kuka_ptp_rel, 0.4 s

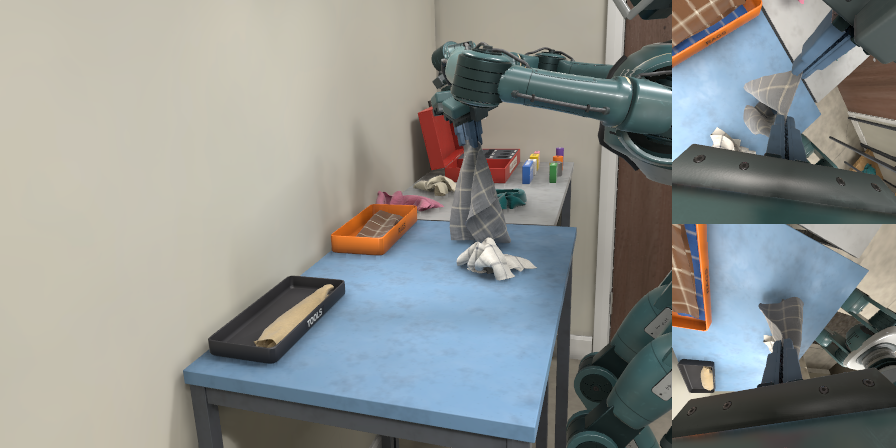R joints 96 37 -84 84 -64 97 108, 470 -134 241, -24 28 -93, -83 -56 5, 2. L joints 104 19 -90 94 112 -69 28, 428 -62 252, -3 -43 -90, -72 -62 32, 2. Torso joints 372. Base. Camera 124 1398 499, 40 -87 -28, -92 -40 -7

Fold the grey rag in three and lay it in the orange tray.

R: PTP_REL {A1 4.33, A2 -0.53, A3 0.44, A4 -2.15, A5 0.05, A6 0.64, A7 10.03}
R: GRIP(0.0)
L: PTP_REL {A1 1.66, A2 -3.39, A3 3.48, A4 -9.81, A5 1.56, A6 -9.05, A7 -18.72}
L: GRIP(0.3)
